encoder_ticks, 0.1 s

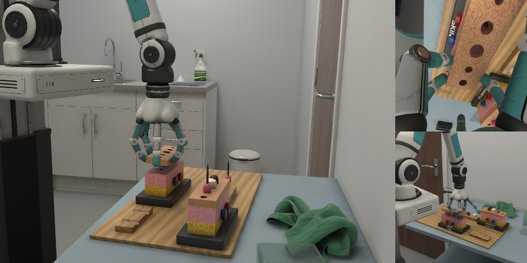R joints -8 26 134 0 20 32, 421 50 909, 0 0 -100, 91 -41 0, 111, tips 0 -31 143, 112 -36 129, 24 34 149, -69 95 129, -32 -9 145. Torso joints 760. Camera 960 -821 1170, -43 88 -19, 90 45 2
1960,2343,3576,2047,2273,2409,111,0,-31,143,112,-36,129,24,34,149,-69,95,129,-32,-9,145,760

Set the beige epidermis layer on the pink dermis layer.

1963,2339,3588,2065,2251,2390,96,0,-20,138,111,-36,129,14,16,142,-69,95,130,-25,-6,143,760
